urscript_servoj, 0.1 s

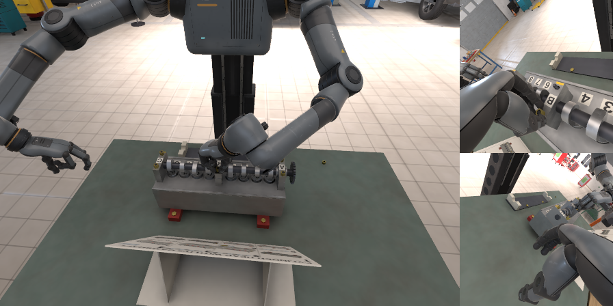R joints 40 72 -66 49 -52 88 44, 475 -461 184, 1 0 -100, -34 94 0, 72, tips 17 2 124, 28 91 125, 6 91 125, -13 40 67. L joints 41 33 -50 79 -91 79 98, 451 -2 193, 0 0 -100, 50 86 0, 7, tips 18 -34 123, 25 -62 126, 6 -54 123, -13 -41 61. Torso joints 830. Base. Camera 912 87 704, -72 -8 -69, -9 100 -2
servoj([0.6948, 1.2578, -1.1436, 0.8553, -0.9010, 1.5336, 0.7626]) # right
rq_move(63) # right
set_thumb([0.017, 0.002, 0.124]) # right
set_index([0.028, 0.091, 0.125]) # right
set_middle([0.006, 0.091, 0.125]) # right
set_ring([-0.013, 0.040, 0.067]) # right
servoj([0.7206, 0.5716, -0.8727, 1.3856, -1.5867, 1.3704, 1.7055]) # left
rq_move(235) # left
set_thumb([0.018, -0.034, 0.123]) # left
set_index([0.025, -0.062, 0.126]) # left
set_middle([0.006, -0.054, 0.123]) # left
set_ring([-0.013, -0.041, 0.061]) # left
set_torso([0.830])
set_base([0.000, 0.000, 0.0000])

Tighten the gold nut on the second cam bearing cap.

servoj([0.6860, 1.2769, -1.1379, 0.8916, -0.8990, 1.5212, 0.7757]) # right
rq_move(64) # right
set_thumb([0.017, 0.003, 0.124]) # right
set_ring([-0.013, 0.040, 0.066]) # right
servoj([0.8583, 0.4832, -0.9696, 1.2105, -1.5334, 1.6027, 1.3143]) # left
rq_move(255) # left
set_thumb([0.018, -0.041, 0.120]) # left
set_index([0.024, -0.053, 0.123]) # left
set_ring([-0.013, -0.041, 0.059]) # left
set_base([0.000, 0.000, -0.0018])
